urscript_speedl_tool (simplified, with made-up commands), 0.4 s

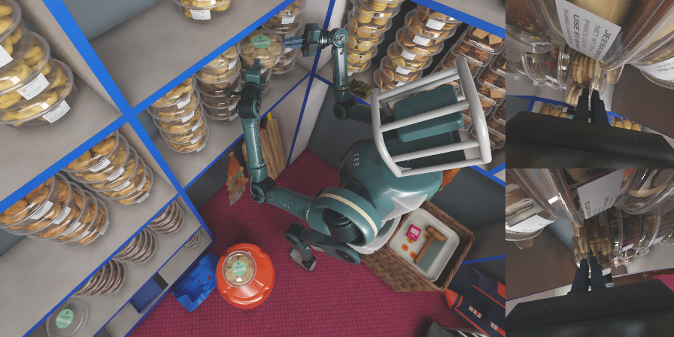R 129 626 859, -99 1 -17, 1 100 2, 6. L 19 629 750, 16 0 99, -2 -100 0, 6. Camera 1876, 0 89 46, 100 0 0

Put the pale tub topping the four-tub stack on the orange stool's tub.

right: speedl(in_tool([-0.005, -0.018, -0.005, 0.00, 0.00, 0.00]), a=5)
right: rq_move(255)
left: speedl(in_tool([-0.006, 0.019, -0.003, 0.00, 0.00, 0.00]), a=5)
left: rq_move(254)
